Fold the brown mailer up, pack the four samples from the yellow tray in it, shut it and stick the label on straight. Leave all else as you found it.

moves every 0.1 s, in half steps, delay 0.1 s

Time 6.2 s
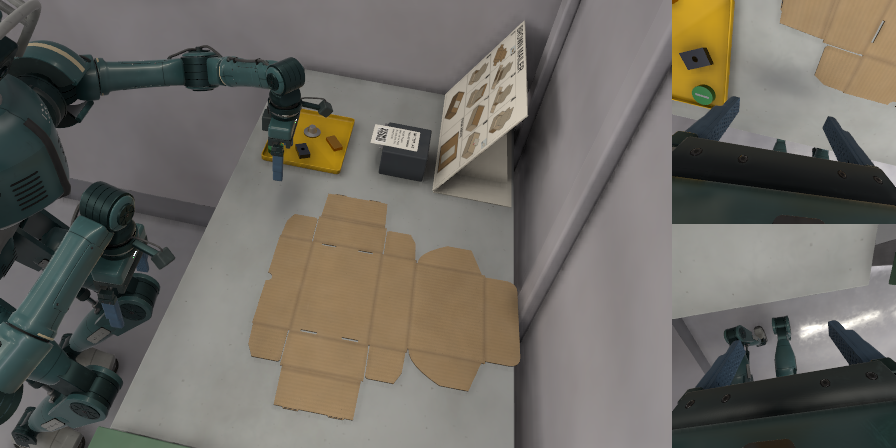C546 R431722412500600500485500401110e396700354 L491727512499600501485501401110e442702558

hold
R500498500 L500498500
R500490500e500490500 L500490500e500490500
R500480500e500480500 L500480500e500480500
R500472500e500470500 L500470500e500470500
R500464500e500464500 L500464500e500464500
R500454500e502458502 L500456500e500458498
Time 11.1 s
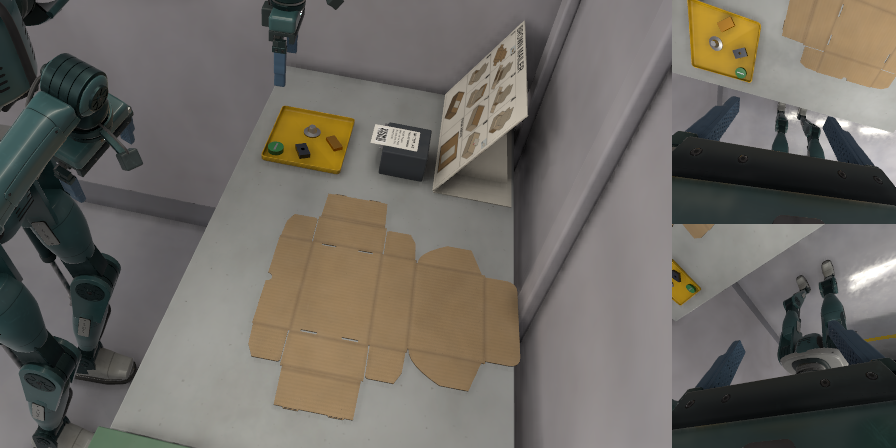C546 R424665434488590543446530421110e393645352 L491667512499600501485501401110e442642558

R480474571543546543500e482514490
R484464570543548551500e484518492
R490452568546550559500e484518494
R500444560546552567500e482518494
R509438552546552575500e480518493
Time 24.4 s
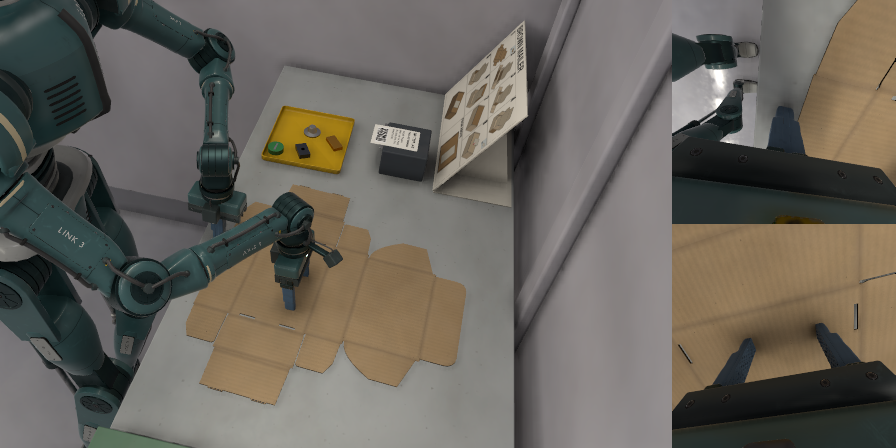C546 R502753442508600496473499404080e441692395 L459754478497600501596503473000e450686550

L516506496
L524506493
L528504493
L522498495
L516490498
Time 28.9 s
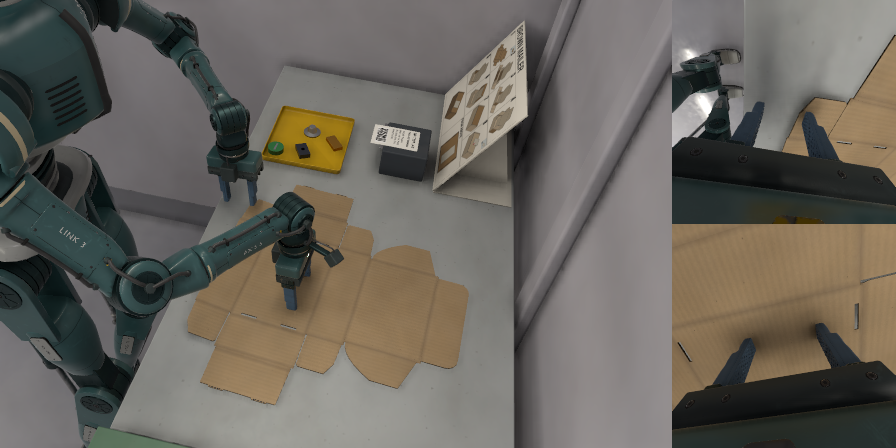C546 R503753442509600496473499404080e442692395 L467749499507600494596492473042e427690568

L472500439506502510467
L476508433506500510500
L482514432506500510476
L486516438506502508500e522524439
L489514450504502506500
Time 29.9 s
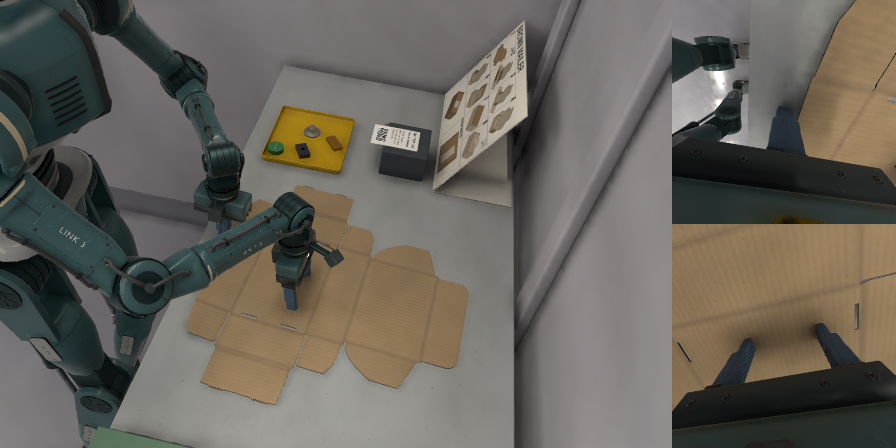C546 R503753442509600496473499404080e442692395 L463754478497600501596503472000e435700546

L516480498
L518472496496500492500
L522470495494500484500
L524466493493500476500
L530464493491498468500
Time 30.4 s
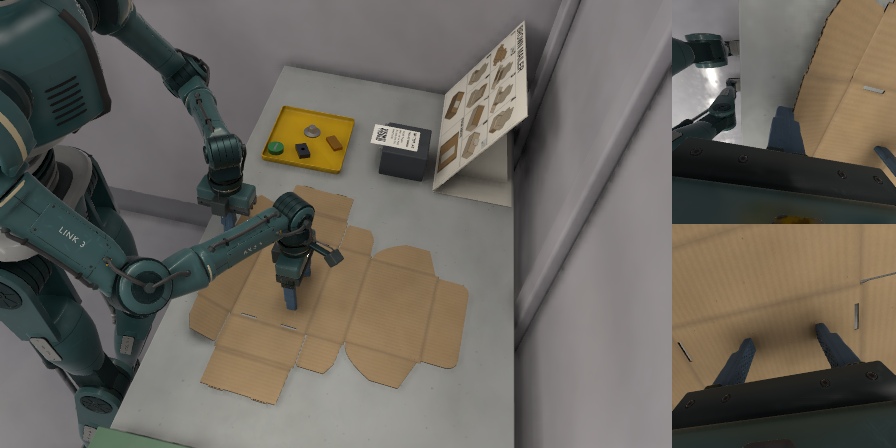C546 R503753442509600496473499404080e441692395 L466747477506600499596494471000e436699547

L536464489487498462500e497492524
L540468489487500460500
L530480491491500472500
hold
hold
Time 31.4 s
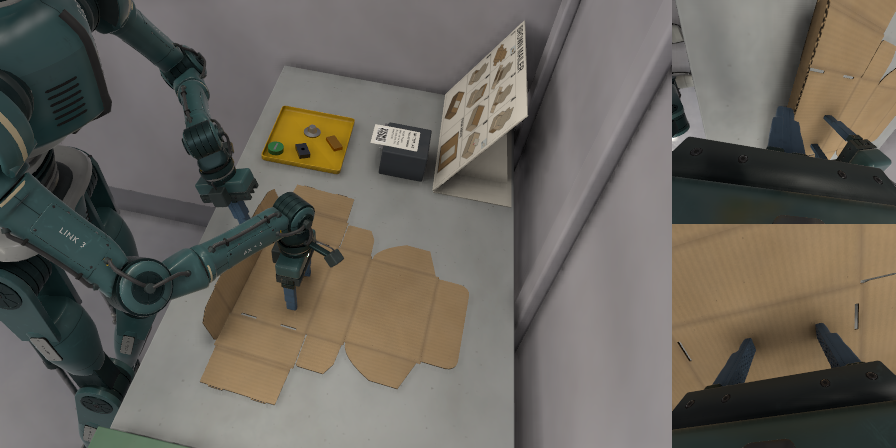C546 R503753442509600496473499404080e442692395 L477739473543589487585455475000e433698552

L556512485491500466500e494502502
L550522487493500476500
L548524489496500484500
L540530489498500494500
L532532491500500502500
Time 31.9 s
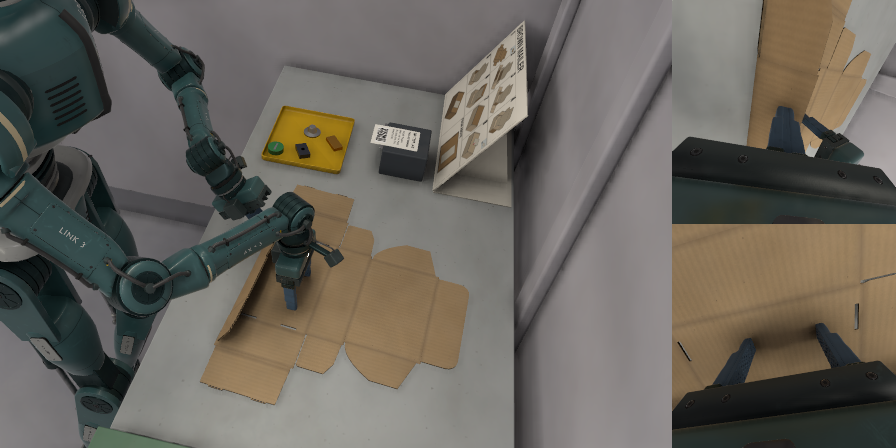C546 R503753442509600496473499404080e442692395 L490743469560578482574437478000e433699550

L522530495502500510500
L514524498504500514500
L510522498
L506514500502500506514
L498482502502500510500e516490502
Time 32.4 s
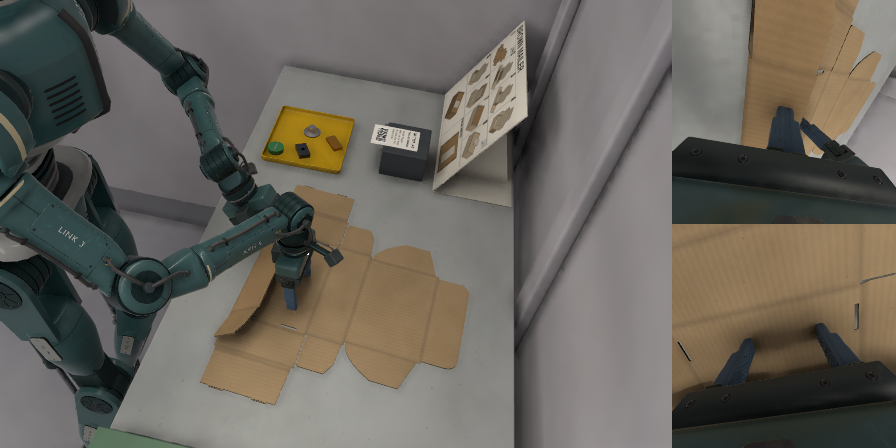C546 R503753442509599496473499404080e442692395 L492746469555582483578442476002e435699548

L486448506504500516526e526482503
L458442515507500524500e520484507
L429462526509500532513e506490514
L437478544509500528500
L458486561505500520507
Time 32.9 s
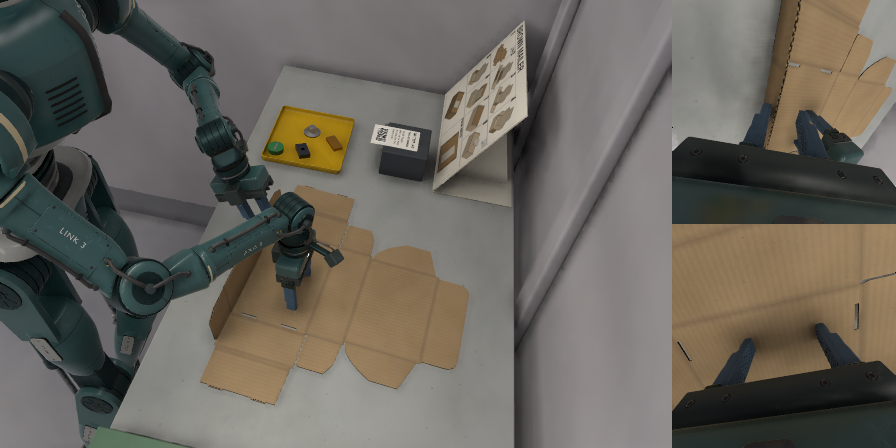C546 R503753442509600496473499404080e442692395 L480734475537592489588461474034e438695552

L466488577502502516500
L466488589502502518508
L466498593504500518500e468452579
L470514589505500520508e468450573
L486546562503500520500e475472543
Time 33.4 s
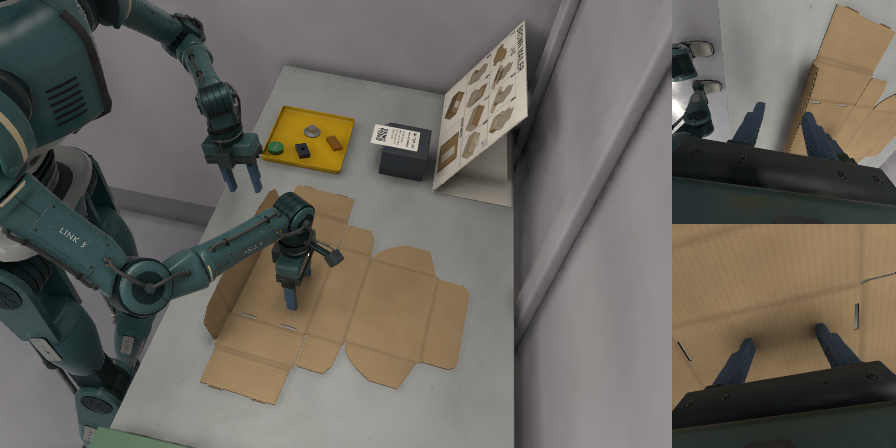C546 R503753442509600496473499404080e442692395 L471733498522597491593477472057e430685572

L501576534502500518505
L508580518502500516500
L508566510502500512500
L504540506502500506500
L502514502
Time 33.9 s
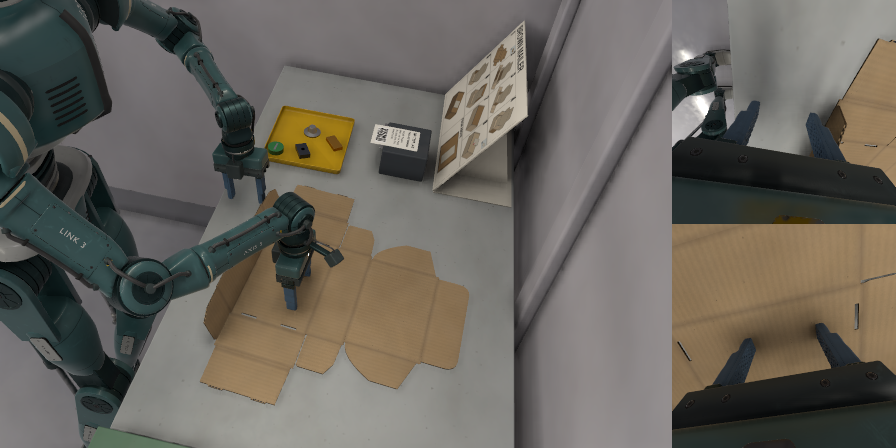C546 R503753442509600496473499404080e442692395 L472750503509599493595489472062e428687571

hold
hold
hold
L538500487498500502500
L569500474
L567500470496500502500
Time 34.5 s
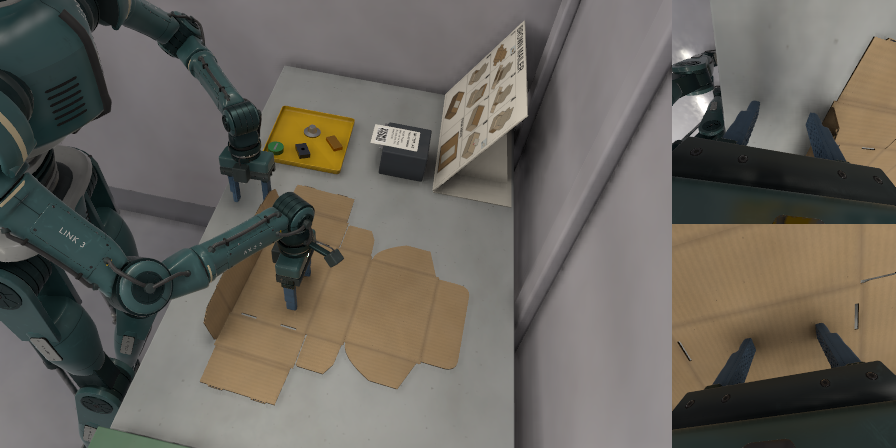C546 R503753442509600496473499404080e442692395 L479750501509599492596489472062e432688567

L549500471494500502500
L537500469490500502500
L533500461484500502500
L525500455480500505500e517504480
L519500452478500507500
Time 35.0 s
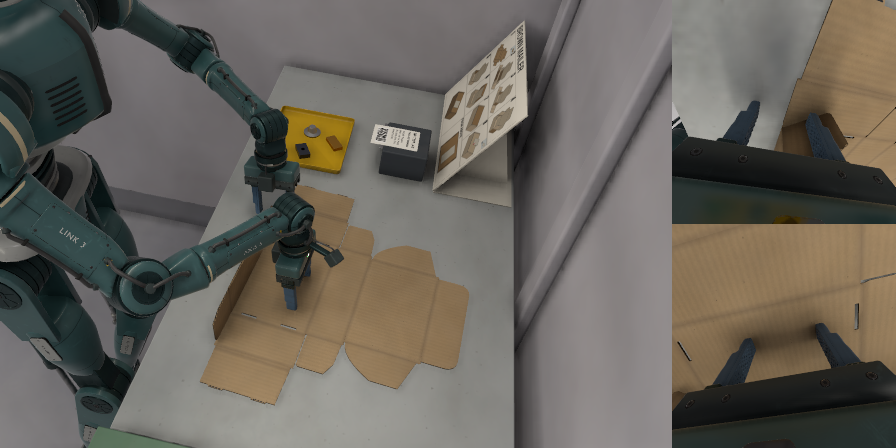C546 R503753442509600496473499404080e442692395 L489750491505598481596490474062e438691559

L511500450476500507500
L503500452476500507494
L491502454484502504500
L485502456492502502481
L479500455
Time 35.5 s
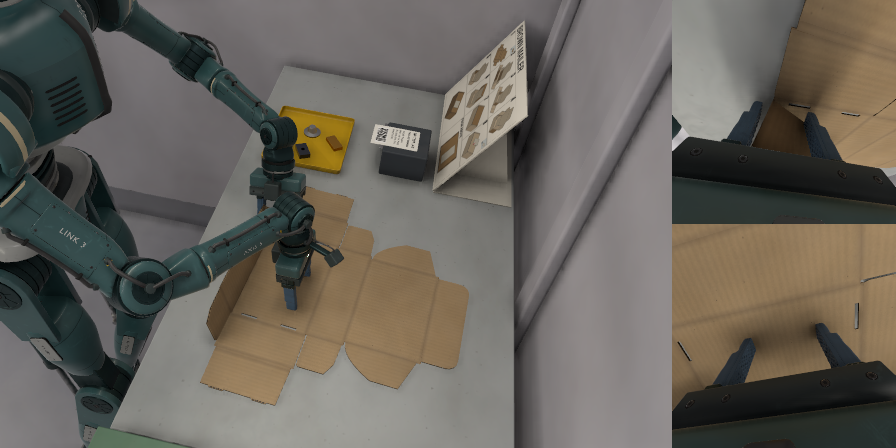C546 R503753442509600496473499404080e442692395 L489750478500593464596490474047e439694554

L479500465500498500481
L479500477
L484500486500500500481
L488500492
L490500496500500502490
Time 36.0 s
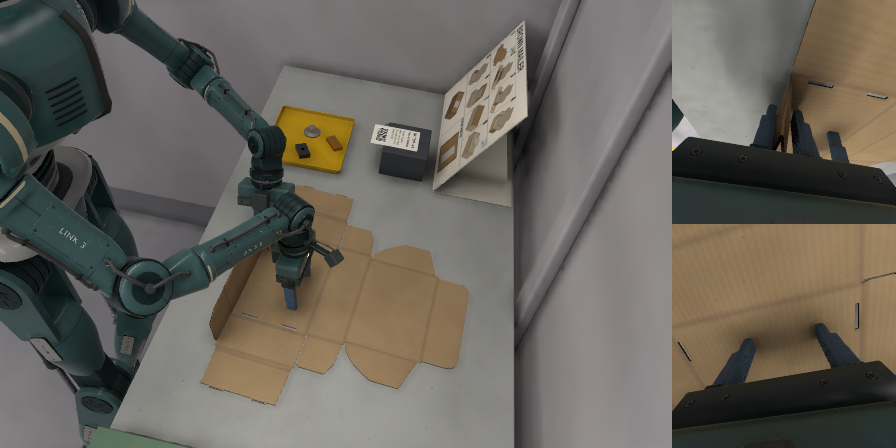C546 R503753442509600496473499404080e442692395 L484750472501593464596489475015e438696552

L496500498500500502493
L502500500
hold
hold
L502500500500502500497
L502500500500502500497
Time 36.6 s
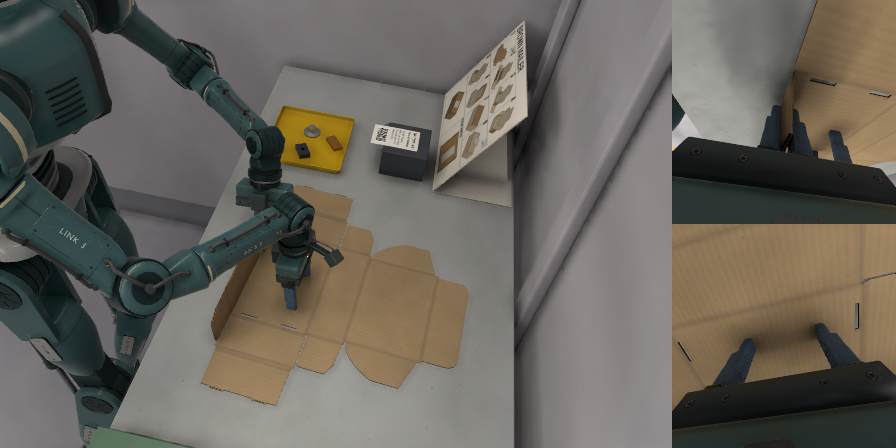C546 R503753442509600496473499404080e442692395 L484750472501593464596490475010e438696551

L500500500500500502497
L500500500500500502497
L500500500500500500497
L500500500500500500497
hold
L502500500500500502497
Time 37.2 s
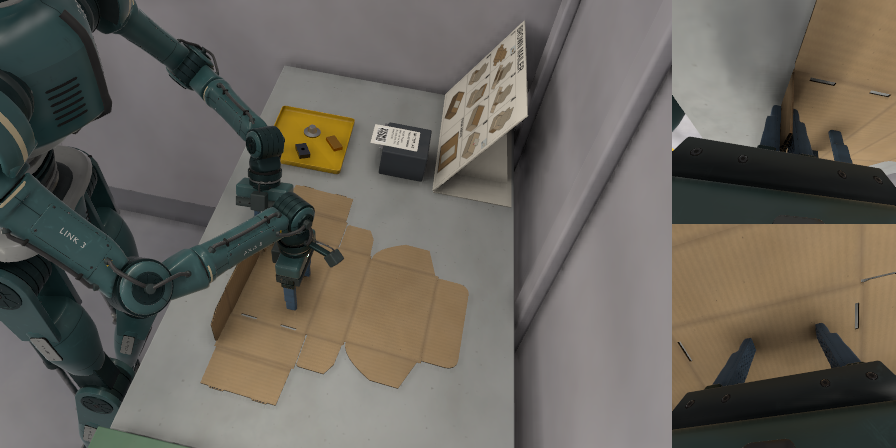C546 R503753442509600496473499404080e442692395 L484750472501593464596489475010e438696551

L500500500500500502497
L500498500500500502507
L502494500
L504486500500500500515
L502468498
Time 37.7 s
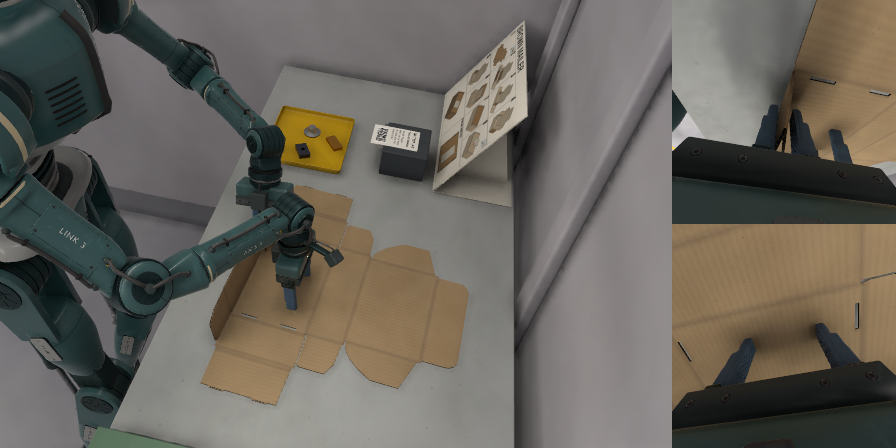C546 R503753442509600496473499404080e442692395 L484748472501593464596490475026e438696551

L502450500500500500519
L500428500e520478511
L502420502502504500500
L520442511504520498500
L543472521508538494497
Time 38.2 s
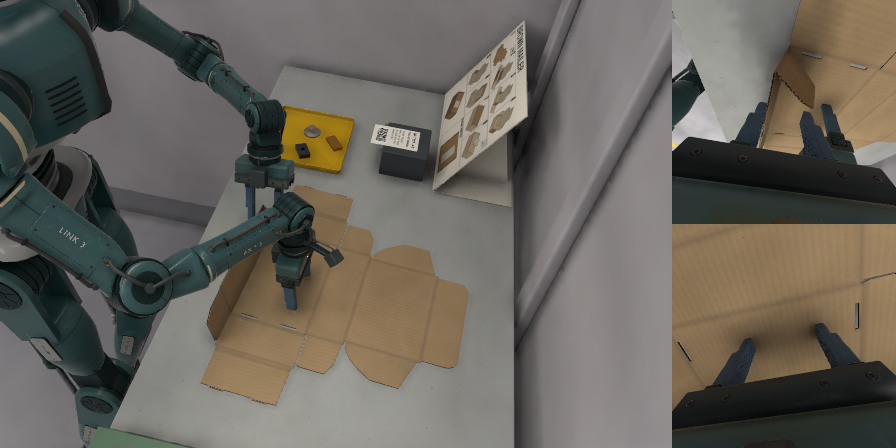C546 R503753442509600496473499404080e442692395 L485731473500594466594489469045e444690553

L561484528512550490500
L571486530514558488491
L579490534516566486500
L585498538518572486491
L589508538518576484500
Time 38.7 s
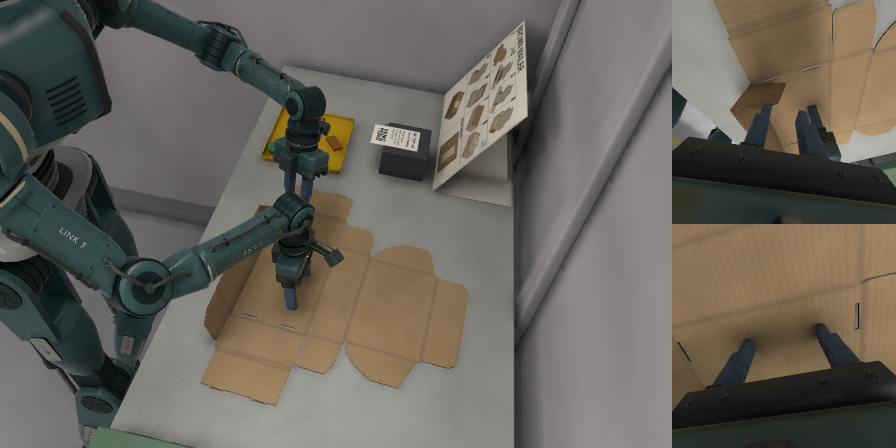C546 R503753442509600496473499404080e442692395 L505728482495598480560487421024e457680548

L589516536518576484491
L587524536518576484500
L585528534518578482493
L581536530518578482500
L571546524518570484493
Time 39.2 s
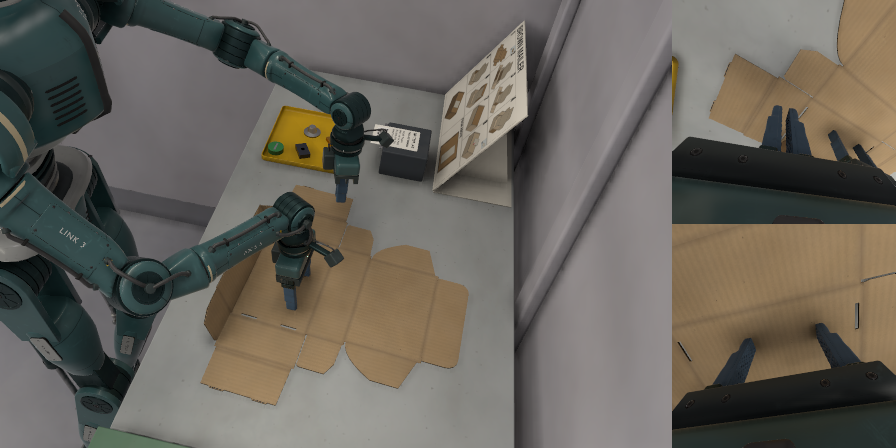C546 R503753442509600496473499404080e442692395 L527734492501600498491498400007e467672537

L552558517512544490500
L534566509504518494500
L520566503
L512558500
L506542498500500500500
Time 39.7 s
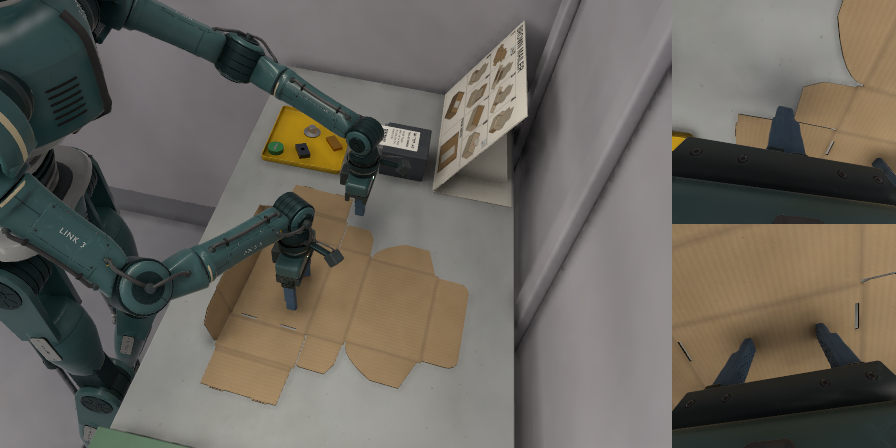C546 R503753442509600496473499404080e442692395 L536749494506600502471503404000e468673524

L502530500
L500524500
L500520500
L500512500
hold
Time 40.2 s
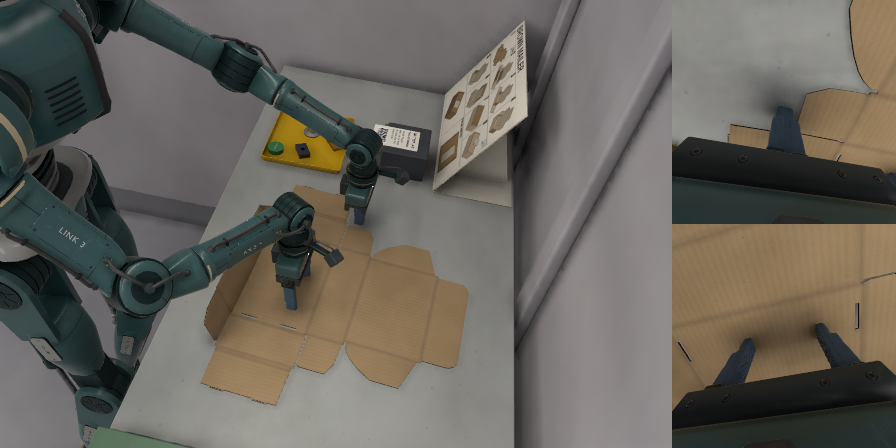C546 R503753442509600496473499404080e442692395 L536753494506600501471503404000e468674520

hold
L496508492
L494504484500498500500
L491504478
L493502480
L496496486
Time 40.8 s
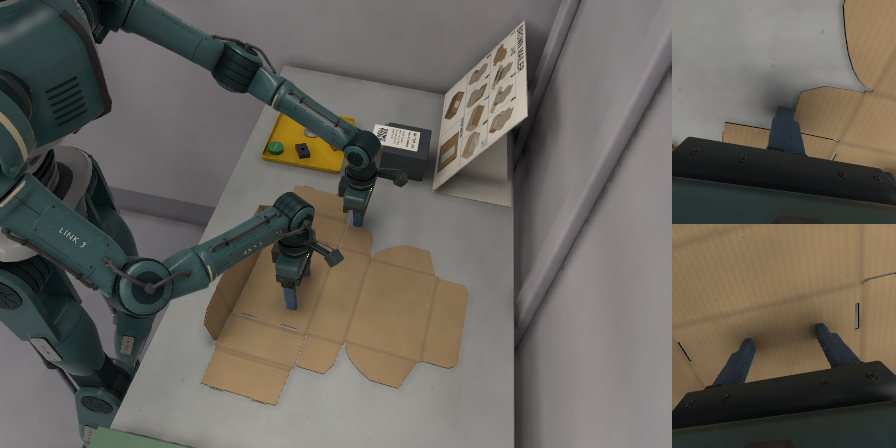C546 R503753442509600496473499404080e442692395 L535753492506600502472504404000e467675520

L498488488
L496478486494500502500
L496472482490500504500e505490520
L493466476484502506500e505488524
L491460468478502507500
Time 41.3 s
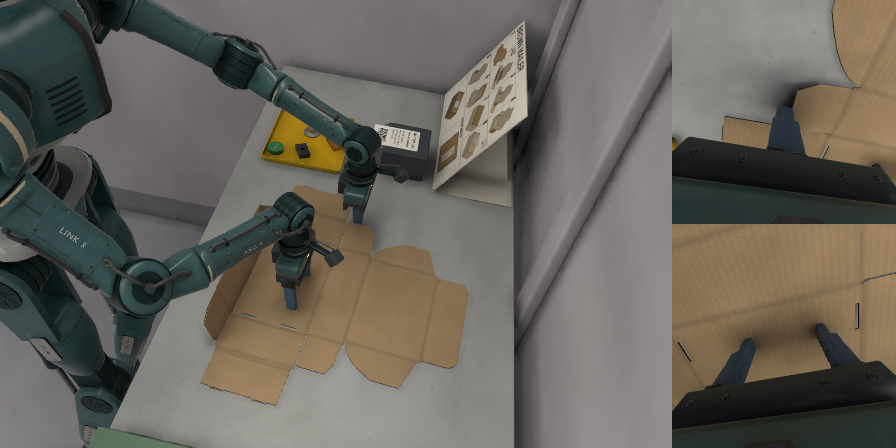C546 R503753442509600496473499404080e442692395 L535748491505600499472500404000e468673525

L491462456470500507500
L491470448466500507500
L490482440470500505500
L493492444478498503500
L497496446486498496500
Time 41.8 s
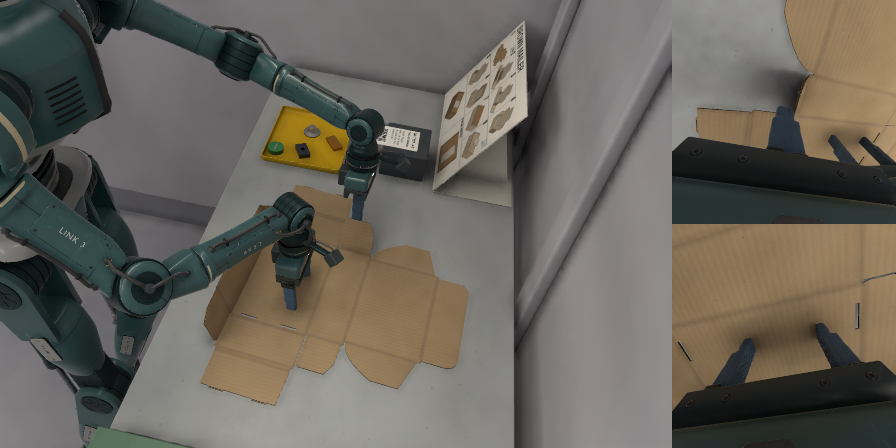C546 R503753442509600496473499404080e442692395 L532740479501597475473476407000e467674528

R494520498 L499502450494498492500
L497510452500498494500
L497518454502498494500
L497524460502498494500
L497530466504498496500
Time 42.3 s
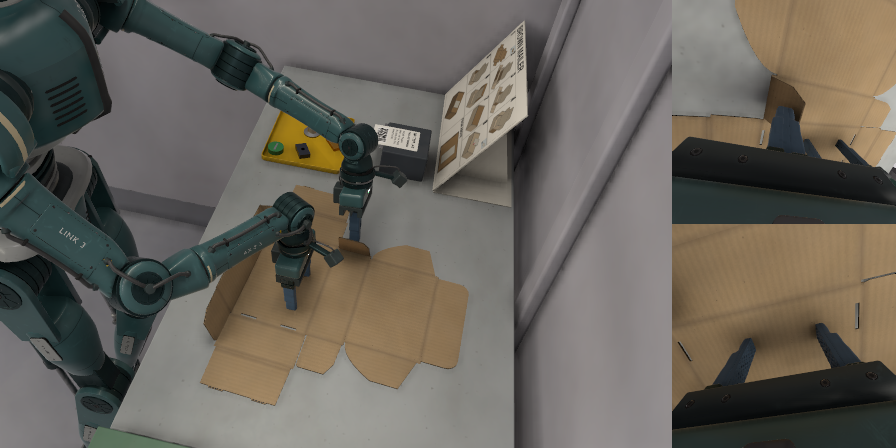C546 R503753442509600496473499404080e442692395 L531742466507596472473474407000e466677522

L497534472506500496500
L497536478508500496500
L498532486508500498500
L498524492508500498500
L500514496
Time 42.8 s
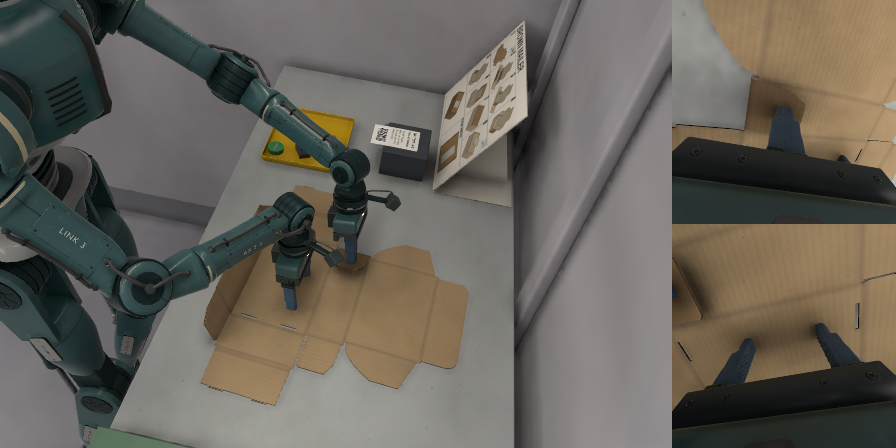C546 R503753442509600496473499404080e442692395 L530750460510597478472481406000e465678513

hold
hold
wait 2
R494514498 L502500500
R498480496 L502484506
R496442492502502502500 L504462514
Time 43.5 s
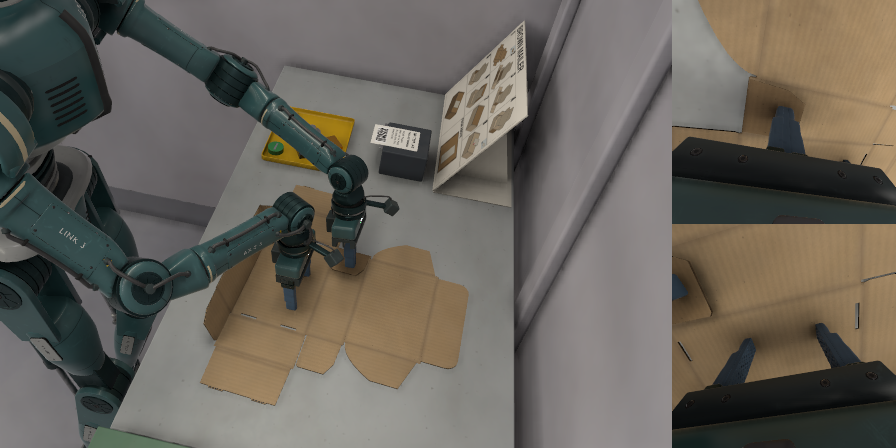C546 R503753442508600496473499404080e442692394 L530750459510597479472483405000e465678514

R477416479 L507444526502500502500e513478538
R447416461 L505438534506500504514
R435420452498500500500 L507442546508502502500
R437424454 L509450556508502502500
R459454473 L507470540
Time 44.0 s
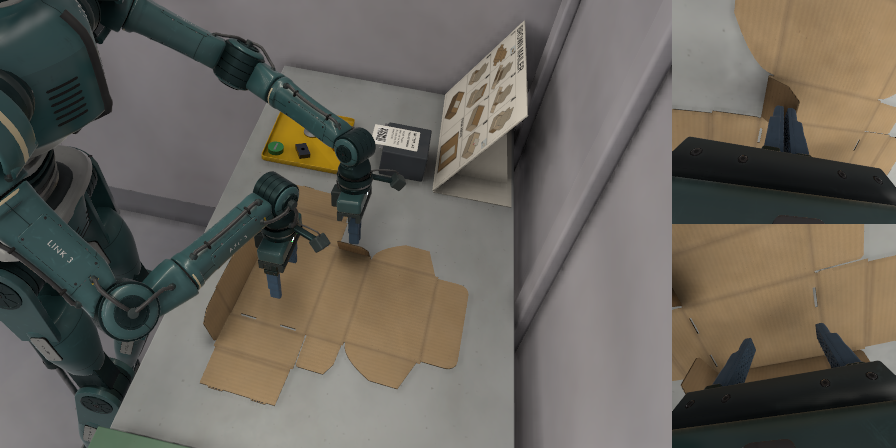C546 R492731433509600497472499404080e436691379 L532735469509598484472487405013e468672526

R486488490
hold
hold
L500500500
hold
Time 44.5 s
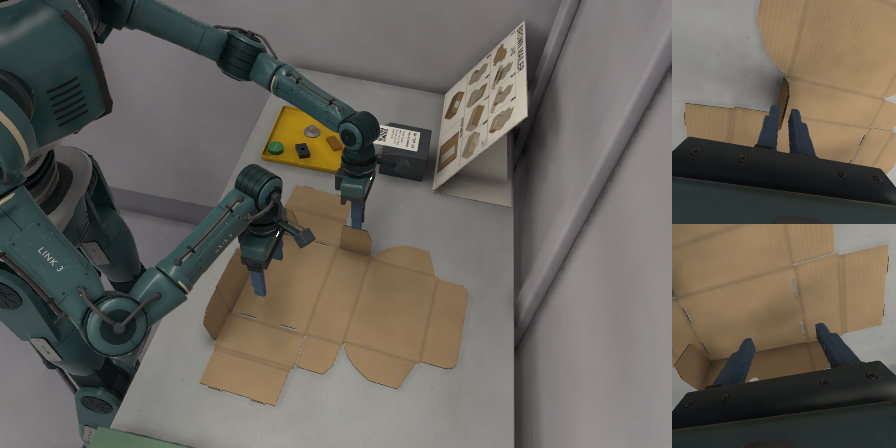C546 R488727431508600496472499404080e436691378 L532733472508598485472487405014e469671526

hold
R478498493502518500503e486506486 L484496490502500500508
R456496483506540500496e471506467 L467492479504500500520
R439494476506552498500e469498449 L455488469506500500500
R433494476506558498497e468488441 L449488465506500500523
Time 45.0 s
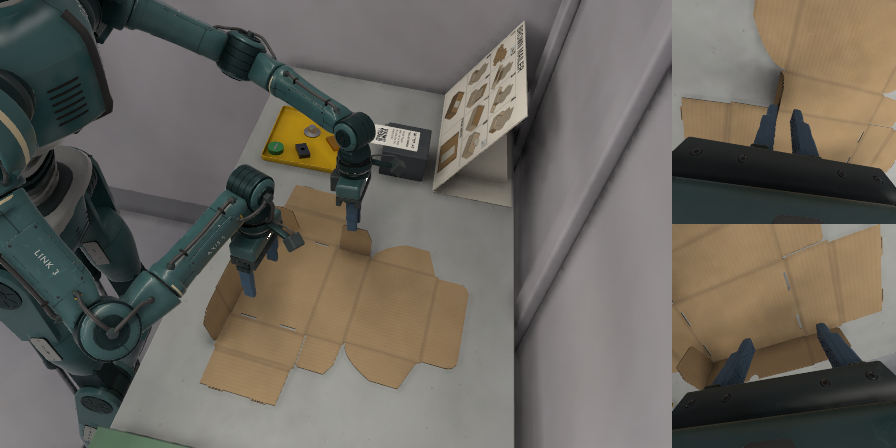C546 R482727428508600498454502411076e431691371 L528731469509599487472489405028e468672528

R425498476508566500500e464486441 L443500463506500500500
R421498478510572500497e455492447 L443514465508500500519
R418504482510574500500e441510463 L449536471508500502500
R418510486510576500497e431522478 L459552477506500502517
R420518490510578500500 L468562483506500500500
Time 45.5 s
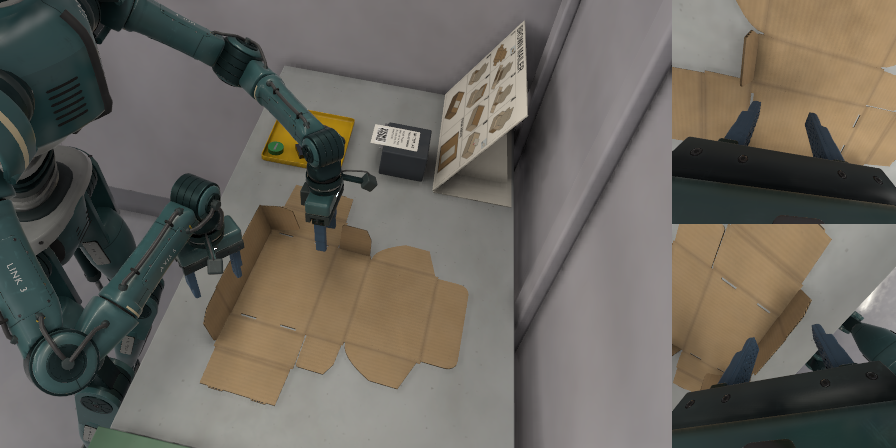C546 R461727423509600500410509458068e417692359 L513736460509599493472496404065e466677525

R428528494508578500500 L474558487506500500511
R450548495508576500500 L478554491506502500500
R476564499508568500496 L484544492
R492568496506544500500 L490534494502500500500
R500564492502518500500 L498524498
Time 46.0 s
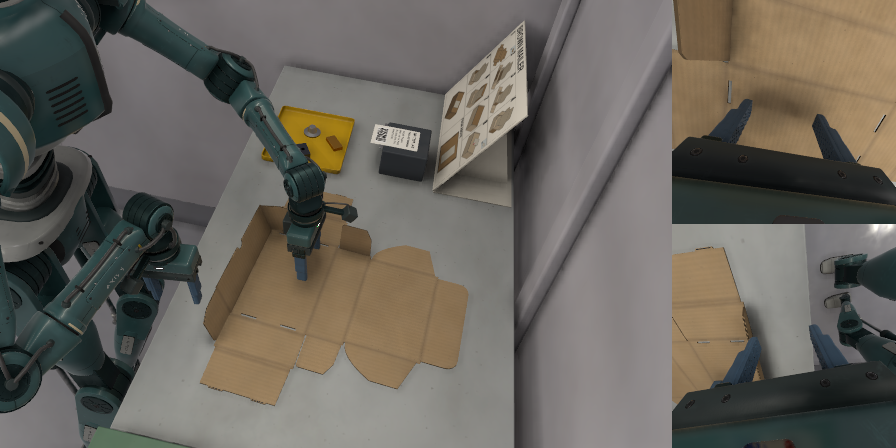C546 R447739421511599501404510525064e398699360 L507750457509600498471501404080e462682520

R502558490 L500522500
R502548492e474506507 L500520500
R500528494e478508509 L500512500
R500510498500500498503
hold
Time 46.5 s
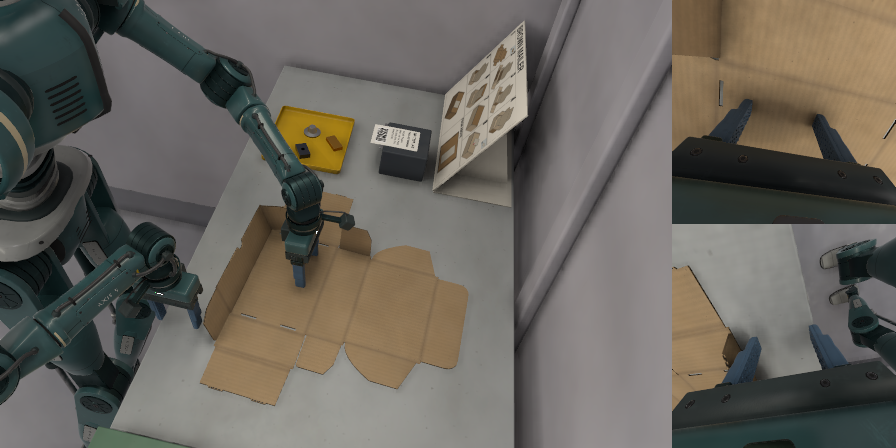C546 R447750419511599501405510529064e393700361 L507753457509600498472501404080e462683519

R502500500500500500495
hold
hold
hold
R536500493 L500516500
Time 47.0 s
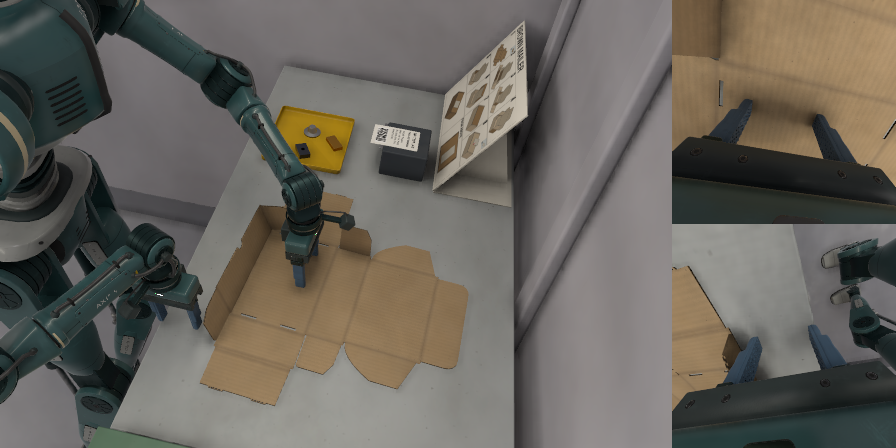C546 R447750419512599501405511529062e393700361 L507753457509600499472501404080e462683519

R570500488502500500500 L500518500
R570500490506500500500
R556500497508500498500
R550500505510500496500
R548498515514500496500e522498505
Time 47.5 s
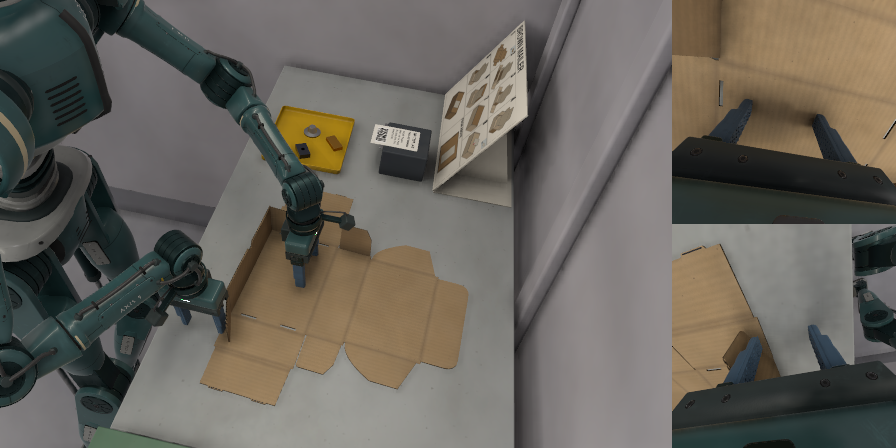C546 R462750418513599506405511529062e401701364 L507753457509600499472501404080e462683519

R547500523520500493500
R545500529522500493500
R537500535524500493500
R529500541524500491494
R519502542516500494500
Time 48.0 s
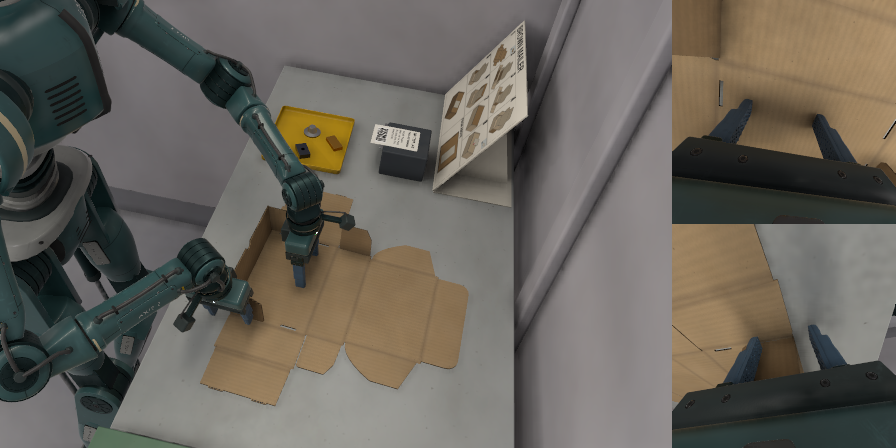C546 R473750426518595524405510531062e403702367 L507753457509600499472501404080e462683519

R513500544508500498482
R509500546
R503500542500500500481
R497500532
R495498522500500500481
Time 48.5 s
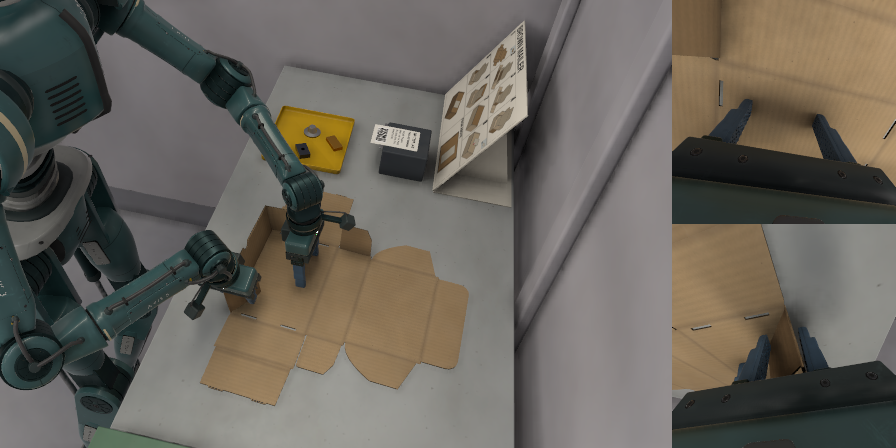C546 R475750437520593529406510531029e406705374 L507753457509600499472501404080e462683519

R492500514
R494500508500500502487
R500500502
R500500502
hold
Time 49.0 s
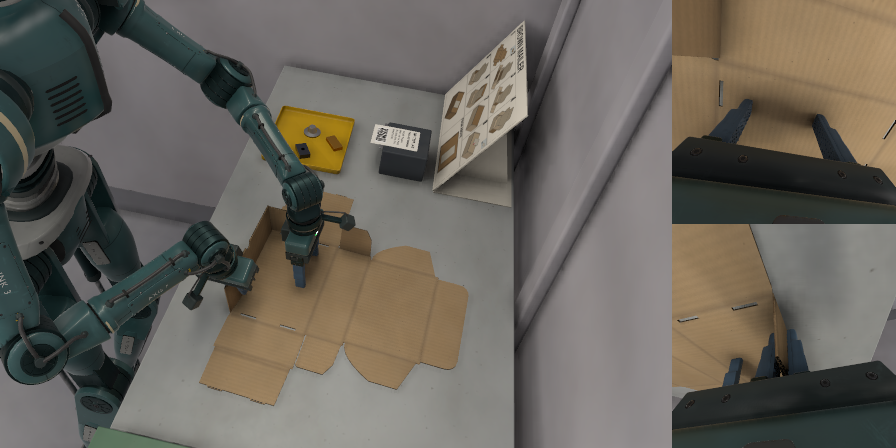C546 R474750440520594529406511532010e406706375 L507753457509600499471501404080e462683519

R500500500502498502497
R500500500502498502497
R500500500500498502497
R500500502500498502497
R500500502500500502497e504496494
R500500502502500500497e504496494
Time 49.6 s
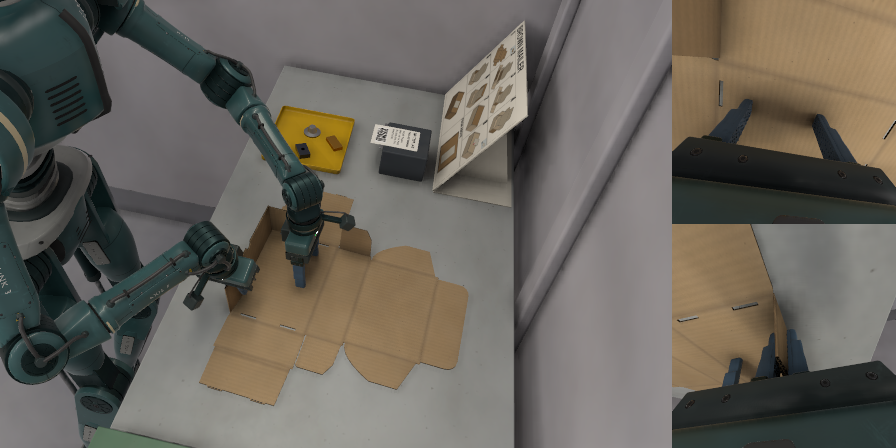C546 R474750440520594529406510532010e406705374 L507753457509600499471501404080e462683519

Re502500496
hold
R500500502502498502497
R500500502502498502497
R500500502502500502497
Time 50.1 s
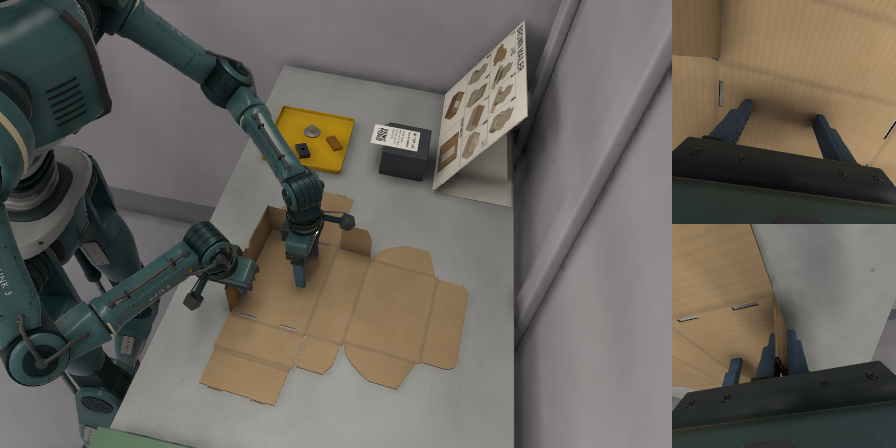C546 R474750440520594529406510531010e406705374 L507753457509600499471501404080e462683519

R500500502502500502497
R500498502500500502514
R500494502500500500507
R502486498500500500516
R502470498
R502450500502498502521
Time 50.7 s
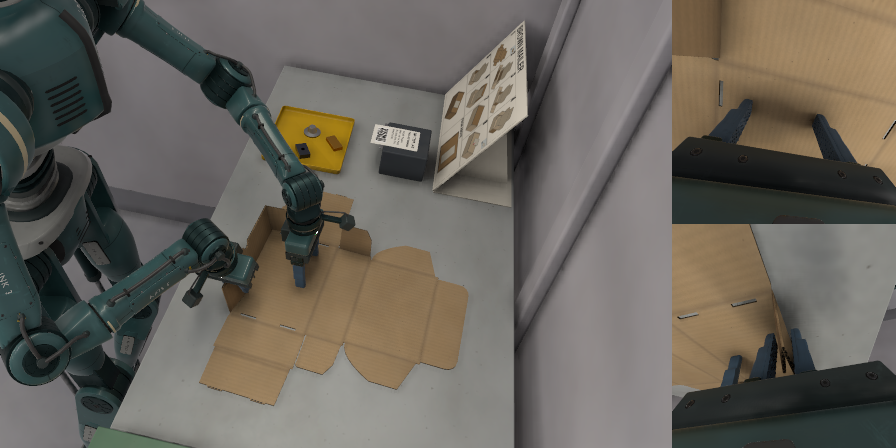C546 R474747440520594529406510532029e407705374 L507753457509600498471501404080e462683519

R502430500
R502420496498498500500
R511442480494482498500
R527470459490462498496
R537484443484448498500
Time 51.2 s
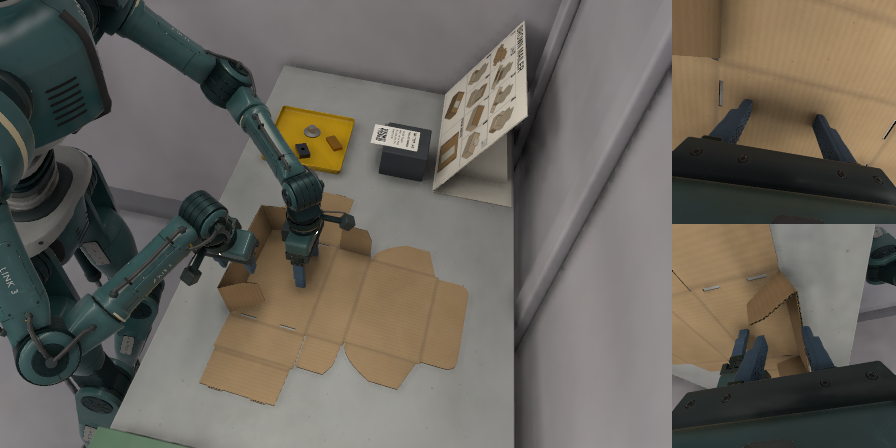C546 R475730437518594529403512522045e415701370 L507753457509600498471501404080e462683519

R542486435482440498491
R546490429480434499500
R550498425480430497491
R554508421478426495500
R554516419476422495490
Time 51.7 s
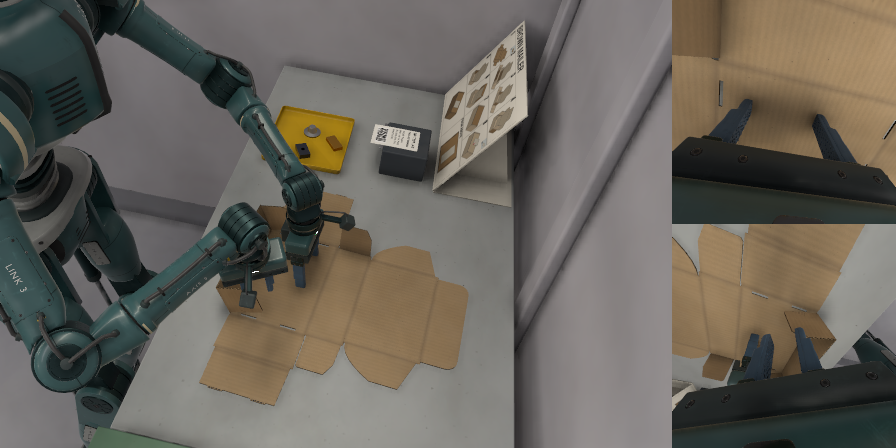C546 R487728418506598518409512460024e427688362 L507753457509600498471501404080e462683519

R554522423476422497500e536456485
R554528425478424497493e532460489
R550536433478426495500
R545544445480432495493
R533554461486456496500
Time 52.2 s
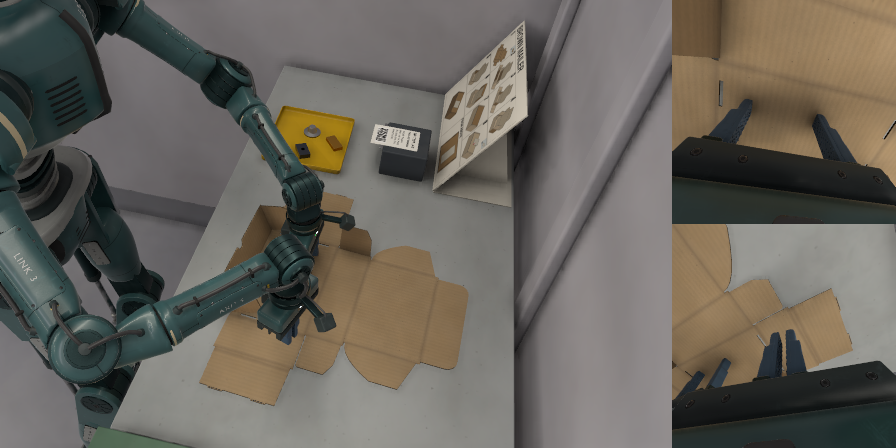C546 R501735398503600499458500409003e435679360 L507753457509600499471501404080e462683519

R521564475494482498500
R514564486498496500500
R510556494
R506542498
R502526500
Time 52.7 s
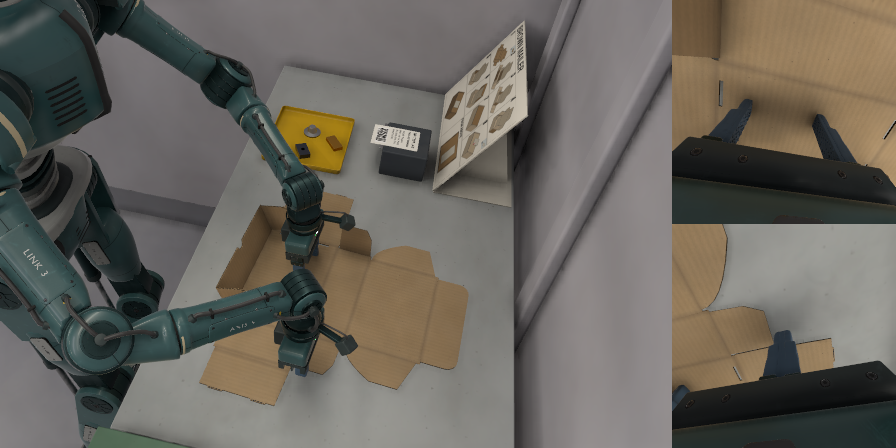C546 R506750392504600495472496404000e436683365 L507753457509600498471501404080e462683519

R502520500
R502520500
hold
R502508500
hold
